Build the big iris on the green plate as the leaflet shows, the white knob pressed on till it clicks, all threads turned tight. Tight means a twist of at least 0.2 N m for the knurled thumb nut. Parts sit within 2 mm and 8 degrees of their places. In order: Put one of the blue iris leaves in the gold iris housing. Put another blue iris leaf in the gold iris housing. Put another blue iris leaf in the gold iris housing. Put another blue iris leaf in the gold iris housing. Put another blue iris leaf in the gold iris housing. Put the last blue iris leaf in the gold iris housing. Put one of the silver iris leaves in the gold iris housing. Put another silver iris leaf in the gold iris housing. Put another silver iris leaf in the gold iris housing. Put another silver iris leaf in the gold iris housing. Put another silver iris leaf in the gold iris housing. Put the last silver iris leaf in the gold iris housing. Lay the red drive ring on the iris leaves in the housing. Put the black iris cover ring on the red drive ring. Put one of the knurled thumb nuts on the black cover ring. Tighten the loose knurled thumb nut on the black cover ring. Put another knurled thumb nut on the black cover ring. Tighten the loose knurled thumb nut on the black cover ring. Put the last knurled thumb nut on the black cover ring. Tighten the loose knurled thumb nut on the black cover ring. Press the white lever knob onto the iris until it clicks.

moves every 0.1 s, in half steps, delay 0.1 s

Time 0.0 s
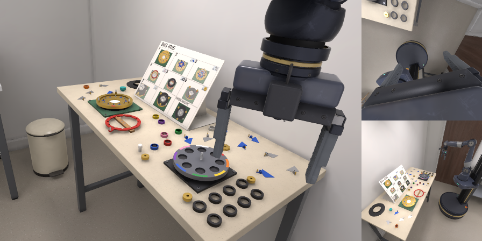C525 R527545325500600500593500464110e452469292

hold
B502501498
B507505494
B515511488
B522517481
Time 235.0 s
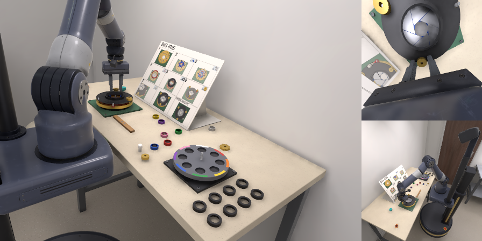C525 R433602540500600501410500456032e430490474

R500498498500384500500
R502498498500384500500
R502498498500384500500
R500500498500382500500
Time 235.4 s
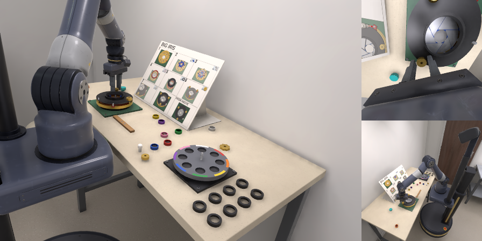C525 R433602540500600500476500403032e430490474

R500500498500382500500
R500498498500382500500
R502498498500384500500
R502498498500382500500
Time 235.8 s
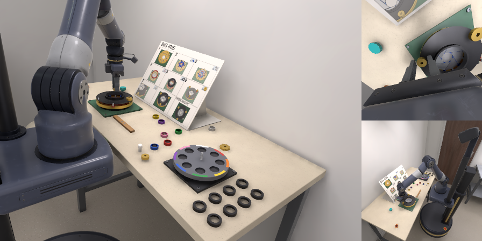C525 R433602540500600500561500421032e430490474

R500498500500382500500
R500498500500382500500
R500498498500384500500
R502498498500382500500
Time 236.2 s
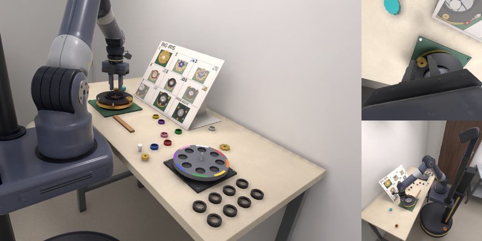C525 R433602540500600501600500498032e430490474

R502498498500382500500
R500498498500384500500
R500498498500384500500
R500498498500382500500
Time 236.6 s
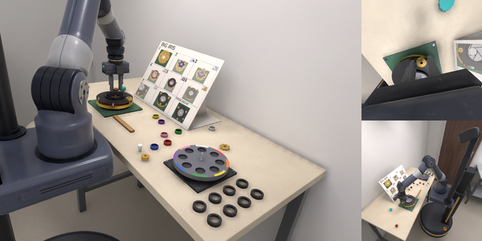C525 R433601540500600501564500576032e430490474

R502498498500384500500
R502500498500382500500
R500500498500382500500
R500498498500384500500
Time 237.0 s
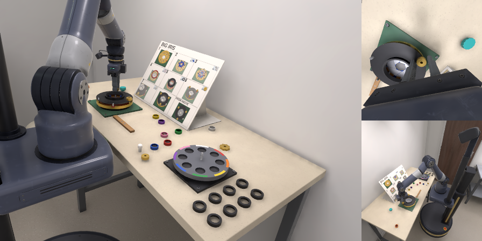C525 R433602540500600500481500598032e430490474

R500498498500382500500
R500498498500390500468
R500498498500434500500
R502498498502486500500
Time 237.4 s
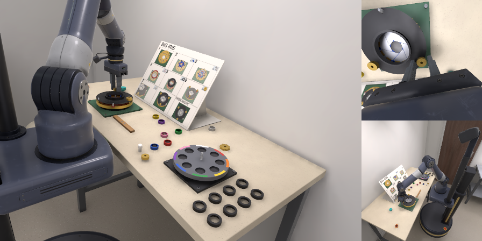C525 R433601540500600500415500553025e430490474

R500498498502546500500
R500498498500590500500
R500498498500610502500
R500498498500614500500
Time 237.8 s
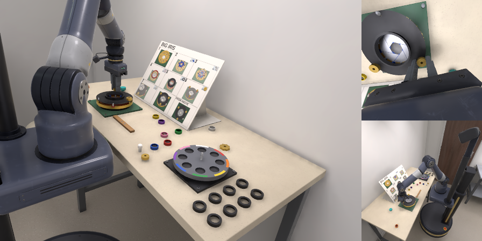C525 R433601540500600500445500583023e430490474

R500498498500612500500
R500498498502614500500
R500498498502614500500
R500498498500614500500
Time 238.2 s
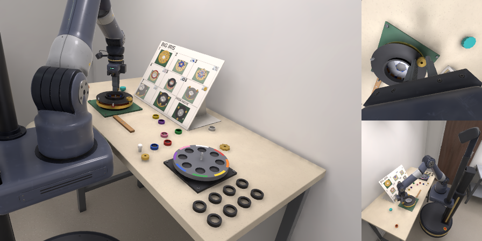C525 R433601540500600500527500596023e430490474

R500498498500614500500
R500498498500612500500
R500498498500612500500
R500498500502612500500
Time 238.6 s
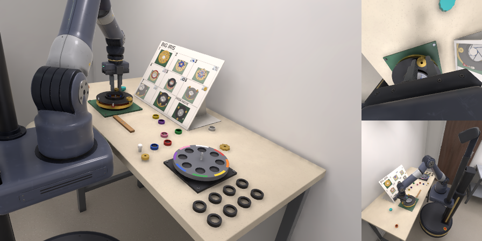C525 R433602540500600500590500543023e430490474

R500498500502614500500
R500498500500614500500
R500498500500612500500
R502498500502612500500
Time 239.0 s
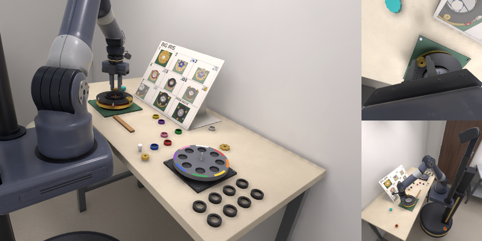C525 R433602540500600500591500459023e430490474

R502498500502614500500
R502498498500614500500
R500498498500612500500
R500498498500614500500
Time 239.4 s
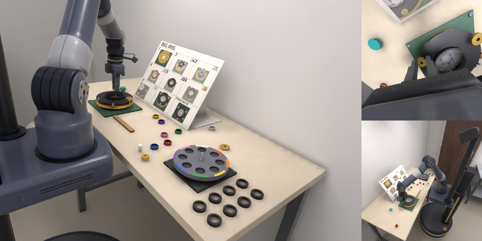C525 R433602540500600500529501404023e430490474

R502498498500614500500
R502500498500612500500
R502500498500614500500
R500500498500608500500
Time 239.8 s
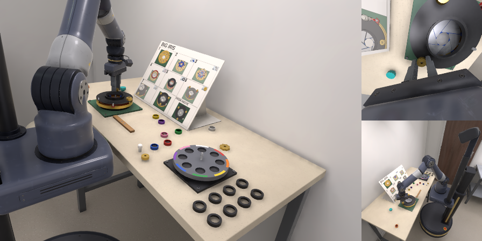C525 R433602540500600501447500415024e430490474

R500498500500566500500
R500498500500524500500
hold
hold
